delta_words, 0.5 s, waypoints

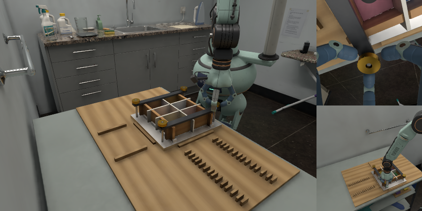R 208 358 671, 0 100 0, 38 0 93, 37, tips 0 -26 133, 23 13 133, -23 13 133. Base. Camera 446, 0 46 89, 100 1 0

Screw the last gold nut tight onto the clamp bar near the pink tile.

R right 0 ccw 1 close 9t500505500i496498500m505497500 B500500500
